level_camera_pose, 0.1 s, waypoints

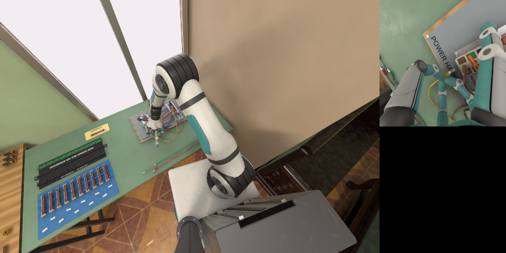R -241 804 429, -21 93 -29, 77 34 53, 5, tips 0 -9 133, 102 -33 138, 7 9 133, -7 8 133, -101 -33 139. Base. Camera 832, 0 85 52, 100 0 0
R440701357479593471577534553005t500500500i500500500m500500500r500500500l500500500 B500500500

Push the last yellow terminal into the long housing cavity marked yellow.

R438700360480593470577534554000t500503498m497496497r502498498
